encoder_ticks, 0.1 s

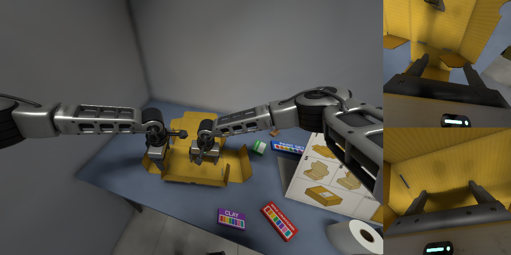R joints 82 20 -118 87 -98 59 -97, 430 -83 15, 1 0 -100, 20 98 0, 100. L joints 84 29 -106 104 -104 72 -21, 412 83 95, 7 -1 -100, -98 16 -7, 85. Torso joints 467. Base. Head -4 45. Camera 118 -6 544, 71 -5 -70, -7 -100 0
2982,2278,704,3042,936,2720,944,100,3004,2377,846,3229,867,2864,1809,85,467,0,0,2048,2002,2556

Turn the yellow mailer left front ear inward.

2967,2274,698,3031,934,2708,935,100,2993,2345,854,3135,876,2849,1750,84,466,0,0,2048,2002,2556
